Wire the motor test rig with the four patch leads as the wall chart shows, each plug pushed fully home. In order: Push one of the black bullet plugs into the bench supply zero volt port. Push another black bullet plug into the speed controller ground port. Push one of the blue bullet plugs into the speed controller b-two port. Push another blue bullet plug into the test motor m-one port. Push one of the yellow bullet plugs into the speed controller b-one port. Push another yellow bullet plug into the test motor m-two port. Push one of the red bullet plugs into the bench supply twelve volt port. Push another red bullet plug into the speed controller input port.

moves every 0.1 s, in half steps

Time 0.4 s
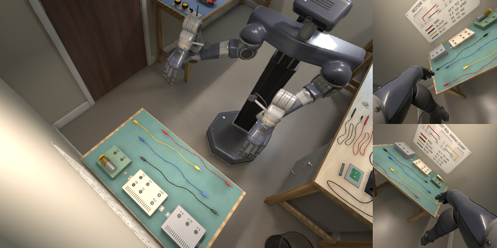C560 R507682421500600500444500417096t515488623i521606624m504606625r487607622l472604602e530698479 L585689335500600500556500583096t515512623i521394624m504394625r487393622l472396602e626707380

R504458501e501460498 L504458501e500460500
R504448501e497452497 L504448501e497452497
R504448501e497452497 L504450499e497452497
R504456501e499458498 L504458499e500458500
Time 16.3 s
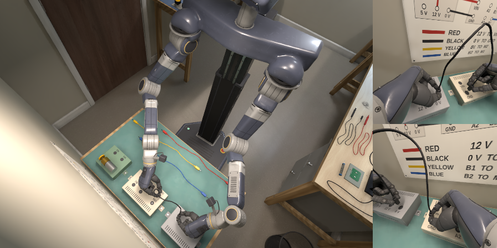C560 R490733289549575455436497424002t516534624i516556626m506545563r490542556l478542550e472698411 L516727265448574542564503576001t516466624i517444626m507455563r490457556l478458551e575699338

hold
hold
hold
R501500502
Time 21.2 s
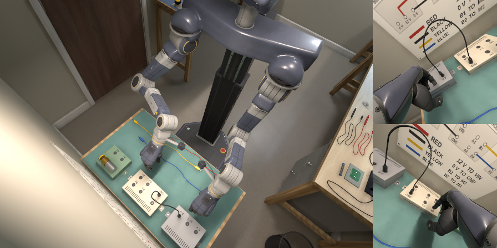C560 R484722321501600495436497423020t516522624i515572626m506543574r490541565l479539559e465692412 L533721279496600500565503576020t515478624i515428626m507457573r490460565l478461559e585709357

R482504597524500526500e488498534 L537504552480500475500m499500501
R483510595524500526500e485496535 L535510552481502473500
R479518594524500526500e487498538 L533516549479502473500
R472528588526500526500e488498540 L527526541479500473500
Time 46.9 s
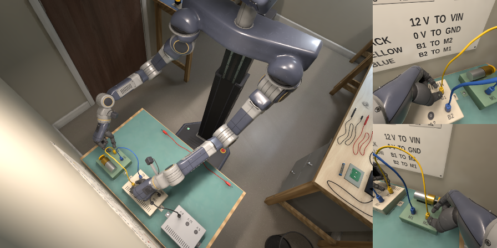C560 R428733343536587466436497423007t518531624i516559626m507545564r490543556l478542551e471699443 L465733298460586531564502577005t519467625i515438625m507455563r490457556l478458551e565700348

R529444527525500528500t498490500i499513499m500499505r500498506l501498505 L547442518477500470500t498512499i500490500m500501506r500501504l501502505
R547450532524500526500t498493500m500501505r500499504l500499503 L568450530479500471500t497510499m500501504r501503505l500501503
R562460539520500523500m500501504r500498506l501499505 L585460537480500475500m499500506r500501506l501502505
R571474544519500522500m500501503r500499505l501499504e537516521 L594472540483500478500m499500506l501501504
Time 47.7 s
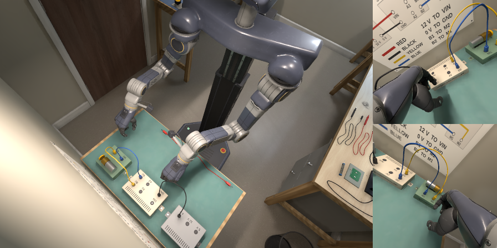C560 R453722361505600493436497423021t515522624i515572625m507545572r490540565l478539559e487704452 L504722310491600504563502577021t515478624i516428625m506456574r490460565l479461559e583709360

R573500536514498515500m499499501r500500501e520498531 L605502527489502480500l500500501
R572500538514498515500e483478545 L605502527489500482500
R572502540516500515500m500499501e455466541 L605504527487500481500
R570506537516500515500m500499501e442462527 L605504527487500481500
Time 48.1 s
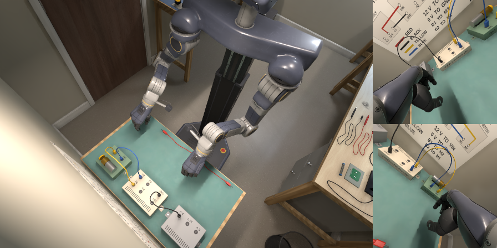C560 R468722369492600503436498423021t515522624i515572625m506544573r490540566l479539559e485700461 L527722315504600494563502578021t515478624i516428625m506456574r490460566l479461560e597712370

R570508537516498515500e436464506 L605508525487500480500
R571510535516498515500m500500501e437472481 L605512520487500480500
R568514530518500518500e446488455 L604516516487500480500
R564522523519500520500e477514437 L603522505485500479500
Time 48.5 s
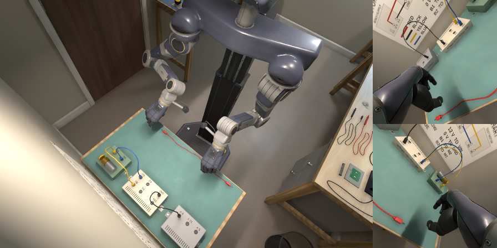C560 R481724377479597515437498423021t515522624i515572625m506544574r490540566l479539559e472694458 L550725318519597484563501578021t515478624i516428625m506456574r490460566l479461560e614710383

R561528514519500520500 L600530494482500476500e580468553
R554536501520500523500 L592538477480500475500
R547544489524500526500 L580544463479500473500
R536548484526500526500 L564550460477498470500
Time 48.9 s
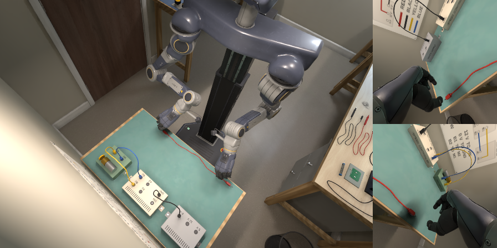C560 R492732377462587530437499423021t515522624i515572625m506544574r490540566l479539559e478703443 L570733312538588470563500578021t515478624i516428625m506456574r490460566l479461560e628703393

R526548483525500528500 L547550466477498470500
R516544488523500528500 L530544477477500472500
R512536493522500525500 L514534487477500472500
R507524498517500522500 L505524497481500478500
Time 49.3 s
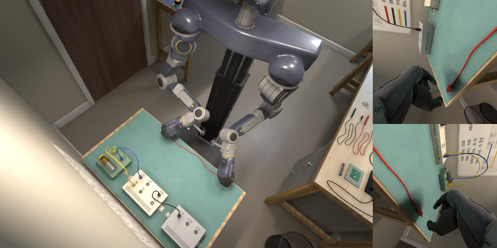C560 R495741375446571545437500423021t515522624i515572625m506544574r490540566l479539559e493709436 L577741307555572457562500578021t515478624i516428625m506456574r490460566l479461560e630702393

R502514501511500514500 L499514502487500486500
R500506500505500506500
hold
R499500502500500500500
hold
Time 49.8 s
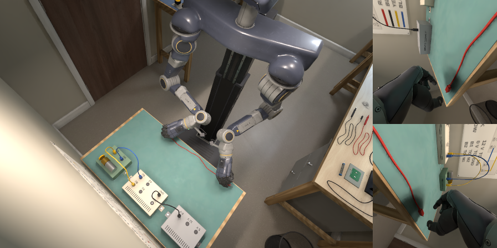C560 R494742375443567547436500423021t515522624i515572625m506544574r490540566l479539559e497710435 L577742307558568454562500578021t515478624i516428625m506456574r490460566l479461560e629703392

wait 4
R499500502
hold
R499500502
hold
hold
R501518502t500504500i500497500 L501516504498502499500t500497500i499504500
R502536501499498502500 L501532504t500496500i499505500
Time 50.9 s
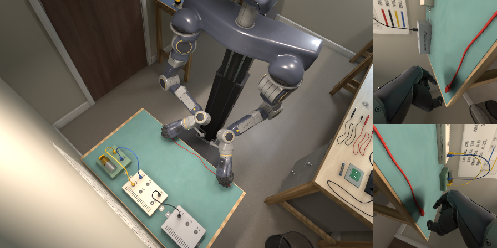C560 R494744375443567547436500423020t515523624i515571625m506544574r490540566l479539559e496710435 L577744307558567454563500578020t515477624i515429625m506456574r490460566l479461560e630702392

R502538501t500504500i500496500 L499536504498502499500t500496500
R502530501t500504500i500497500 L499530502t500496500i500506500
R502520501i500496500 L499520502500500500500t500497500i501506500
R501512502t500504500 L499510502t500497500i501506500
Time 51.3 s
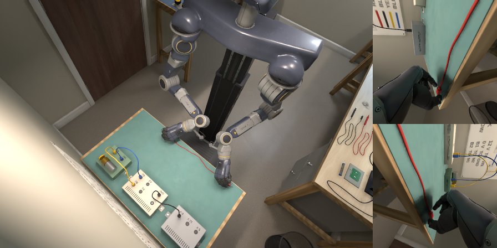C560 R494750375442567547437500422013t515528624i515567625m506544574r490540566l479539559e496710435 L576750307558567453563500578011t515473624i515436626m506456574r490460566l479461560e629703392

Rt500504500i500496500 L501504502t500497500i501506500
Ri500496500 Lt500496500i500506500
Rt500504500 Lt500496500i501507499
R500500500t500504500i500496500 Lt500496500i501508499
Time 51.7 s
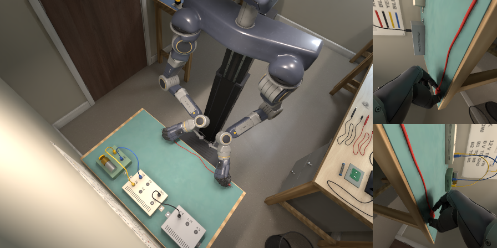C560 R494751375442567547437500422008t515531624i515564625m506544574r490540566l479539559e496710435 L576751307557567453563501578006t515469624i515440626m506456574r490460566l479461560e629703392

Rt500505500i500496500 Lt500496500i501508499
Rt500504500i500496500 Lt500496500
Rt501505500i501495500 Lt500499500i501504499
Rt501505500i501494500 Lt501495498i502508497m500500499r500500499l500500499
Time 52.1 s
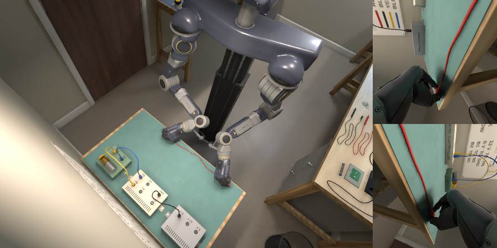C560 R494751375442567546437499422002t515536625i515561626m506544574r490540566l479539559e496710435 L576751307557567452563501577003t515467625i516443627m506456574r490460566l479461560e629703392

Rt501500500i501493500 Lt501490496i502512495m500500497r500500497l501500497
Rt501504499i501494498 Lt501490497i502513495
Rt501508497i502490496m500500497r500500497l500500498 L501502502m500500497r500500497l501499497
Rt501512496i502489495l501500497 Lm500500497r500500497l501500497
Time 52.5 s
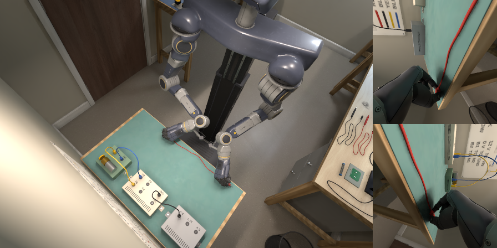C560 R494751375442567546437499422000t515536625i516559626m506544574r490540566l478539559e496710435 L576751307557567452563501578001t515466624i516444626m506456571r490460563l479461557e629703392

Rm500500497r500500497 Li502512496m500500497
Ri502488496m500500497r500500497l501501497 Lm500500497r500500497l500500498
Rm500500497r500500497
Rm500500497l500500498 Lm500500497r500499497l500500498
Rm500500497r500500497l500500498
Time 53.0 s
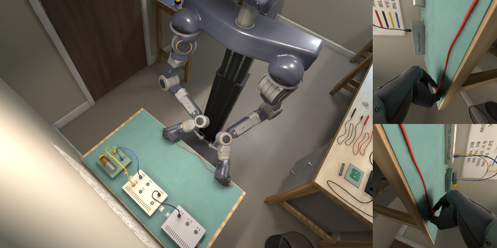C560 R494751375442567546437499422000t515538624i516560626m506544568r490540561l479540555e496710435 L576751307557567453563501578001t515466624i516444626m506456566r490459558l479460553e629703392

Lm500500497r500499498l500499498
Rm500500497r500501497l500501498
Lm500499498r500499499
Rm500500497l500501498e490498493
R499498502499500498500r500501499 L501498502r499499499l500499499
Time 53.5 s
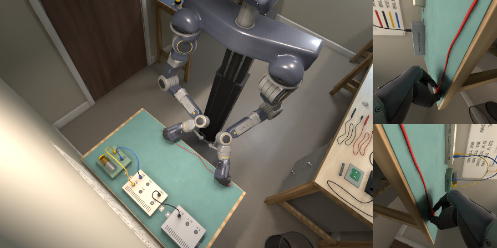C560 R494751375442567546437499422000t515538624i516560626m507544564r490541557l478541552e495710434 L576751307557567453563501578002t515466624i516444626m506455563r490458557l478459552e629703392

R496490501497502495500t501509497i502488497m500501498l500501499 L498492501505498504500
R487478500492506491500t500506498i501492498r499501499 L490478499507494510500t501493498i502509497m500500499r500499499
R470464497486512485500t501505499i501494499m500500501r499501501l500500501 L475462493511490518500t501496499i501506498m500501500r500499500l500500501
R454450495481516480500i501494498m500499503r500500502l501499502 L457450490517484522500m500501502r500500502l501501502
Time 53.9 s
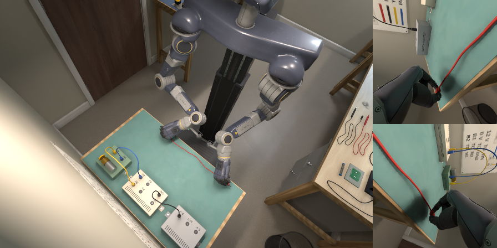C560 R490745374451575544432499426001t515537625i516560626m507545564r490542557l478541552e490709435 L572745306553575461558501581002t515467624i516444626m506455563r490457556l478458551e627704392

R440442493479520479500 L443442488518480524500t500495499m500501503r500501503l501501503
R431440488479522479500t501507498m500500503r500500502l501499502e488494526 L436438485515480525500i500505499m500501503
R430440482478522481500m500500502e509502519 L432438482514480525500r500500502
R436440475477522485500r500500501e515506500 L435440479514480525500m500500502r500500501
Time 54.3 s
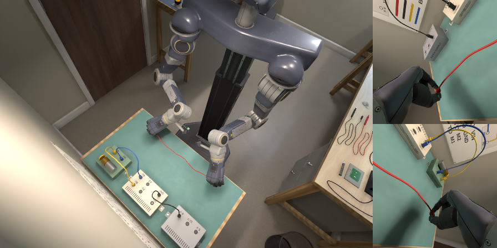C560 R476733370471588537421500439000t515537625i516560626m507544567r490542560l479540554e487707439 L557733303542588478545501589002t515467624i516444626m506456566r490458559l479459554e611710381

R449444468477520487500t500506498e503504476 L443442475512480524500i501506498
R460446457477518487500t501507498i501493498e484498456 L448446470509480526500
R477448443477520487500t500506498i500494498e471492437 L461448463509480526500
R491450431474520488500e468486426 L473450457509482528500
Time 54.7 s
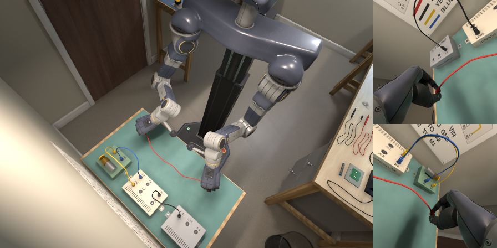C560 R469721359486596524413499451000t515537625i516560626m507544567r490542560l479540554e484707430 L546721296526596491531501595002t515467624i516444626m506456568r490458560l479459554e595712369

R507458421474518488500i501493498 L484460449507484527500
R521470414474516488500t501507498i501492498 L491470445507484527500
R529482408474512490500t501509498i501491498m500500499r500500499 L495482444507488527500
R529490408473510492500t502510497i502490497m500500498r500501498l500501499 L500492444505490526500
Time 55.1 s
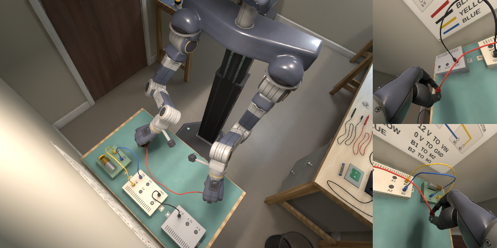C560 R474716338496600506408498462000t515537625i516559626m507544567r490542560l479540554e479702413 L543716284507600498520501598002t515467624i516444626m506456568r490458560l479459554e587710360

R529496408473508492500t502511497i502489497m500500497l500501498 L502496444503494526500
R531498409474504490500t502511496i502488496r500501498 L500498444503496526500
R529498408476500491500m500501498r499501498l500501498e498480456 L498498443503500526500t501495498
R527500408475498493500m500501498e499480460 L495498444502504528500t501494498
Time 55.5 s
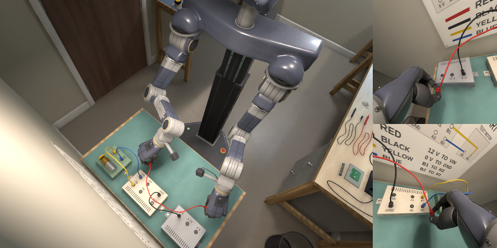C560 R480716316503599488407498464000t515537624i516559626m507545564r490543557l478542552e480698401 L542716271487599501519501598002t515467624i516444626m506456568r490458560l479459554e584708355

R523500407471492492500e503486470 L491498445504506528500t501493498i501507498m500500499
R516500409470488489500e502490480 L484500447504510528500t501492498i501508497r500500499
R507502419470484487500 L475502457506516529500t501491498i501509497m500500498r500499498l500500499
R498504429472480488500 L468502468506520529500t502490498i502510497m500500497l500499498
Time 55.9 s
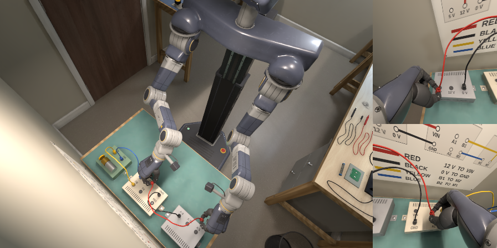C560 R484716296514594468410498456000t515537624i516559626m507545563r489543557l478542551e480695396 L537716260466594508528501596002t515467624i516444626m506456566r490458558l478459553e582706348

R492512443474476488500 L465506477507524527500t502489497i502510496r500499498
R490518455474474488500 L465512485507526525500i502511496m500499497r500499498l500499498
R489526468477474487500 L469516491508526523500t501490497
R490530476479472487500 L476520495508526521500
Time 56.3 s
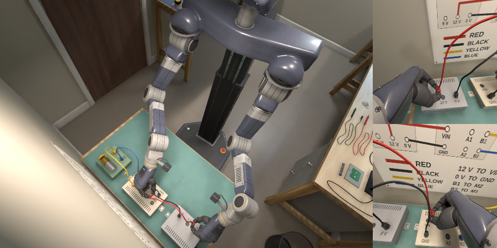C560 R483720285530585457420498440000t515537624i516559626m507545563r489543557l478542551e479697399 L529719257453585522546502589002t516466624i516444626m506455563r490457556l478458551e580702341

R492536483481472488500 L482522497511526520500
R493540488483472487500 L486524498511528520500t501492497i501509497
R496542493485476487500e481496515 L491526502509524517500t501495498i501506498
R497542497486480490500 L495526503507520512500t501493498i501507498m500501501r500501501l501501501
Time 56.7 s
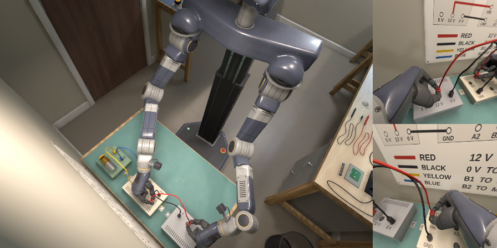C560 R484729282547576455433498426000t515537624i516559626m507545563r489543557l478542551e477697403 L526725257448576539562503578002t516467624i516444626m506455563r490457556l478458551e580698333

R498532501 L497520503505512506500t500492498i501508498
R497520503498496499500 L499512504t500491498i501509497
R501510504t501510497i501491497r500500499 L501504504i501509497r499499499l500499500
Rt501507498i501494498 Lt501495499i501505498r499500500
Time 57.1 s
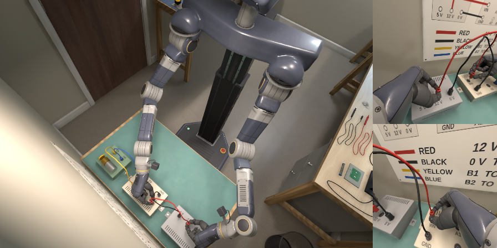C560 R483733281550574455436497424000t515537624i516559626m507545563r490543556l478542551e476697404 L525727257448575542565503576002t515467624i516444626m506456564r490457557l478459552e580697331

Rt501505499m500499502r500499501l501499501 Lm500500502r500500501l500500501
Rt501506498i501494498m500499503r500499503l501499502 Lm500500503r500501502l501501502
Rm500499504l501499503 Lr500501502
hold
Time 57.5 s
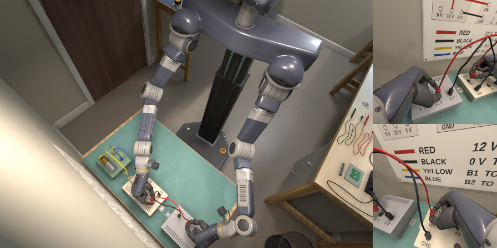C560 R483733282550575456436497424000t515537624i516560626m507544566r490542559l479541553e476697404 L525727257448575541565503576002t515467624i516444626m506456567r490458559l479459554e580697331

hold
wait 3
R501498502498500499500 L499498504
hold
Rr500499501
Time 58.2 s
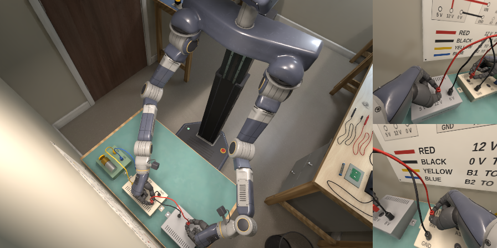C560 R483733282550574455436497424000t515537624i516560626m507544567r490541560l479541554e476697404 L525727257448575541565503576002t515467624i516444626m506456567r490459559l479459554e580697331

R499498502
hold
R499500502 L499500502
R499504502 L501506502
R499506502 L501510502
R501508502 L501512502
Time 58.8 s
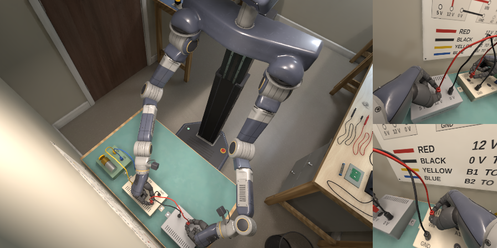C560 R483734281550574455436497424000t515537624i516560626m507544567r490541560l479541554e476697404 L525729257448575541565503576002t515467624i516444626m506456567r490459559l479459554e580697331

R501510502 L501510502
R501512504 L501512502
R501510504 L499510502
hold
